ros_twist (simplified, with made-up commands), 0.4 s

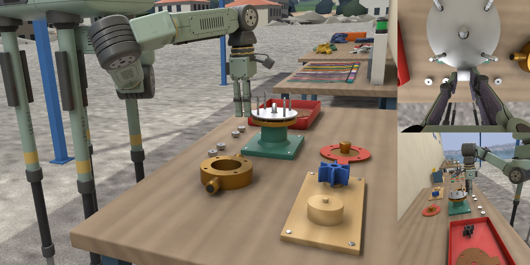R 581 13 107, 4 -1 -100, 0 -100 1, 25. Base. Camera 900 -967 350, -41 86 -29, 91 42 -5

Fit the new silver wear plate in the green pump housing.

twist: {linear: {x: 0.000, y: 0.000, z: -0.023}, angular: {x: 0.00, y: 0.00, z: 0.00}}
gripper: {position: 0.012}
cmd_vel: {linear: {x: 0.000, y: 0.000}, angular: {z: 0.000}}
